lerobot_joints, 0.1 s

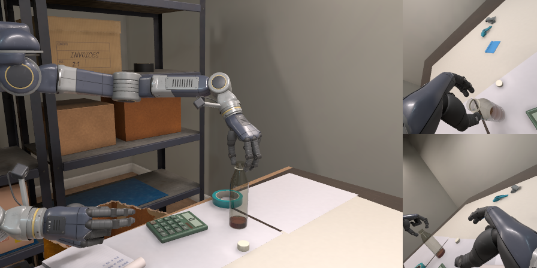R joints -10 27 -50 70 -24 -3 117, 477 262 163, -1 97 -24, 98 6 20, 83, tips 15 -2 124, 23 96 125, 6 97 125, -10 40 66, -21 39 59. L joints 75 82 -78 39 102 -64 -48, 504 642 195, 0 0 -100, -100 9 0, 43, tips 15 -17 124, 24 -75 126, 6 -75 125, -10 -41 59, -22 -41 54. Torso joints 600. Camera 1083 -56 499, -71 67 -24, 68 73 0
{"right_j1.pos": -9.7, "right_j2.pos": 27.3, "right_j3.pos": -50.5, "right_j4.pos": 69.9, "right_j5.pos": -24.3, "right_j6.pos": -2.7, "right_j7.pos": 117.4, "right_grip.pos": 87, "right_thumb_x.pos": 15.5, "right_thumb_y.pos": -2.3, "right_thumb_z.pos": 124.3, "right_index_x.pos": 23.4, "right_index_y.pos": 95.7, "right_index_z.pos": 125.2, "right_middle_x.pos": 5.9, "right_middle_y.pos": 96.5, "right_middle_z.pos": 124.9, "right_ring_x.pos": -9.8, "right_ring_y.pos": 40.2, "right_ring_z.pos": 65.9, "right_little_x.pos": -21.1, "right_little_y.pos": 39.5, "right_little_z.pos": 59.2, "left_j1.pos": 75.0, "left_j2.pos": 81.7, "left_j3.pos": -77.6, "left_j4.pos": 39.3, "left_j5.pos": 101.8, "left_j6.pos": -64.5, "left_j7.pos": -47.8, "left_grip.pos": 45, "left_thumb_x.pos": 14.7, "left_thumb_y.pos": -17.0, "left_thumb_z.pos": 124.0, "left_index_x.pos": 24.3, "left_index_y.pos": -75.1, "left_index_z.pos": 125.6, "left_middle_x.pos": 5.9, "left_middle_y.pos": -74.7, "left_middle_z.pos": 125.3, "left_ring_x.pos": -9.8, "left_ring_y.pos": -41.4, "left_ring_z.pos": 59.4, "left_little_x.pos": -22.0, "left_little_y.pos": -40.7, "left_little_z.pos": 53.9, "t1.pos": 599.5}

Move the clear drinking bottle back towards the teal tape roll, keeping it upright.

{"right_j1.pos": -9.7, "right_j2.pos": 27.2, "right_j3.pos": -50.5, "right_j4.pos": 69.9, "right_j5.pos": -24.3, "right_j6.pos": -2.7, "right_j7.pos": 117.4, "right_grip.pos": 87, "right_thumb_x.pos": 15.9, "right_thumb_y.pos": -2.7, "right_thumb_z.pos": 124.4, "right_index_x.pos": 23.5, "right_index_y.pos": 96.3, "right_index_z.pos": 125.1, "right_middle_x.pos": 5.9, "right_middle_y.pos": 96.6, "right_middle_z.pos": 125.3, "right_ring_x.pos": -9.8, "right_ring_y.pos": 40.2, "right_ring_z.pos": 65.5, "right_little_x.pos": -20.8, "right_little_y.pos": 39.5, "right_little_z.pos": 59.4, "left_j1.pos": 75.0, "left_j2.pos": 81.8, "left_j3.pos": -77.6, "left_j4.pos": 39.4, "left_j5.pos": 101.8, "left_j6.pos": -64.5, "left_j7.pos": -47.7, "left_grip.pos": 47, "left_thumb_x.pos": 14.8, "left_thumb_y.pos": -15.5, "left_thumb_z.pos": 124.0, "left_index_x.pos": 23.7, "left_index_y.pos": -77.6, "left_index_z.pos": 125.6, "left_middle_x.pos": 5.9, "left_middle_y.pos": -77.1, "left_middle_z.pos": 125.3, "left_ring_x.pos": -9.8, "left_ring_y.pos": -40.7, "left_ring_z.pos": 62.7, "left_little_x.pos": -21.5, "left_little_y.pos": -40.0, "left_little_z.pos": 56.7, "t1.pos": 599.5}
